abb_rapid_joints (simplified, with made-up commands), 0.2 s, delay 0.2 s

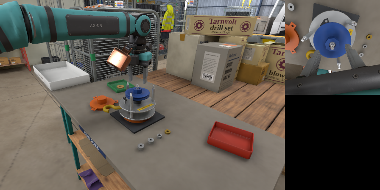R joints -1 5 86 0 88 155, 712 5 196, 0 0 -100, 43 -90 1, 58. Base. Camera 260 -521 454, 61 66 -43, 74 -67 2
MoveAbsJ [-0.5,5.1,86.0,-0.3,88.4,154.8], v10, fine, tool0;
g_MoveTo 57.8;
Set_base [0.0,0.0,0.0];

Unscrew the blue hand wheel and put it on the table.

MoveAbsJ [-0.4,5.3,86.3,0.1,88.4,158.7], v10, fine, tool0;
Set_base [-0.1,0.0,0.0];
